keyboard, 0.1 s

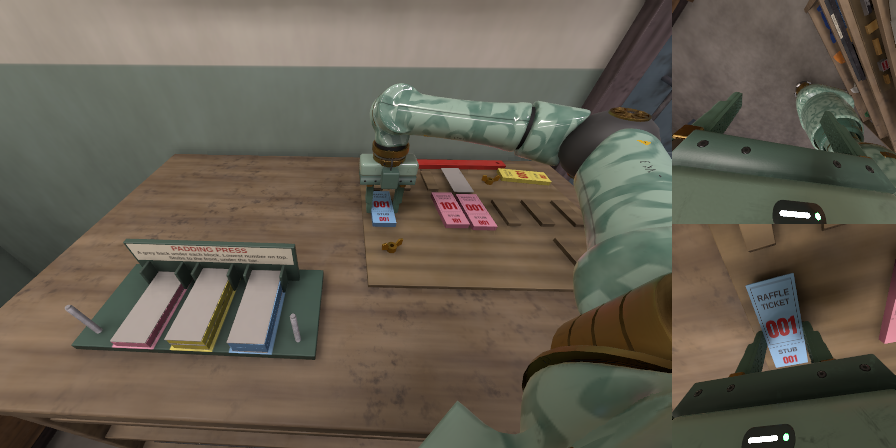R 106 357 463, 1 100 0, 100 -1 -2, 49. L -436 327 -176, 0 100 0, 80 0 60, 110. Base. Head -37 41. Camera 385, 0 66 75, 100 0 0

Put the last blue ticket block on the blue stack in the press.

R> a2 r19 s2 x6
